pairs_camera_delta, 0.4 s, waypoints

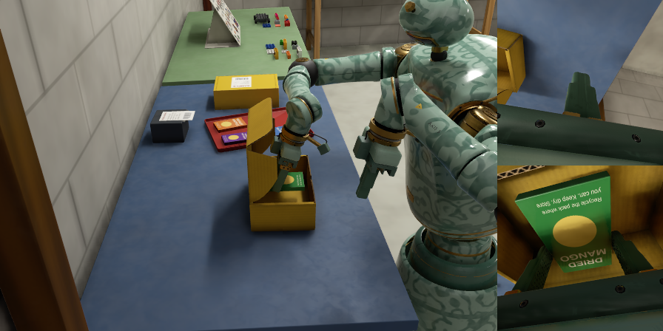R 75 35 1332, -30 82 48, -2 50 -87, 77. L 231 53 1008, -21 85 48, 2 49 -87, 0. Base. Camera 768, -5 -87 -50

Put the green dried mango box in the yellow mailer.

R: position x=+2 y=+52 z=+22 grip=-1 | L: position x=+0 y=+0 z=+0 | base forward=+0 left=+0 turn_left=+0.0
